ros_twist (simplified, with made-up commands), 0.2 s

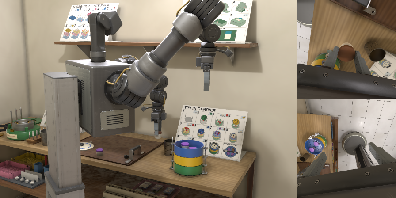R 414 -264 515, 0 0 -100, -64 -77 0, 110. L 483 243 177, 0 0 -100, 75 66 0, 41. Camera -431 -1314 715, 47 86 -19, 88 -48 0

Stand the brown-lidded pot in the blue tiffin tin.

right_twist: {linear: {x: 0.000, y: 0.000, z: 0.000}, angular: {x: 0.00, y: 0.00, z: 0.00}}
right_gripper: {position: 0.110}
left_twist: {linear: {x: 0.135, y: -0.180, z: 0.057}, angular: {x: 0.01, y: 0.03, z: 0.53}}
left_gripper: {position: 0.031}
